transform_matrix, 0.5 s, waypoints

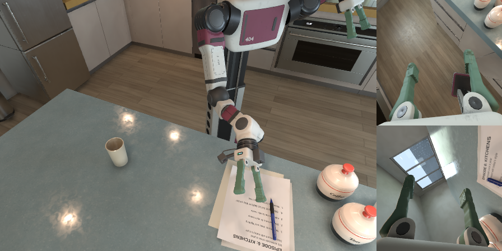R 650 -326 175, 88 -39 -27, 8 68 -72, 100. L 298 297 389, 58 22 -78, 34 -94 -1, 100. Camera 886 -581 761, -66 22 -71, 34 94 -2
right matrix: -0.465 0.080 0.882 0.650 -0.617 0.685 -0.388 -0.326 -0.635 -0.724 -0.269 0.175; gripper: 0.100
left matrix: 0.741 0.337 0.581 0.298 0.258 -0.941 0.217 0.297 0.620 -0.011 -0.784 0.389; gripper: 0.100

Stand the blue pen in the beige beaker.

right matrix: -0.646 0.293 0.705 0.657 0.040 0.935 -0.352 -0.255 -0.762 -0.200 -0.616 0.104
left matrix: 0.741 0.337 0.581 0.297 0.258 -0.941 0.217 0.297 0.620 -0.011 -0.785 0.389
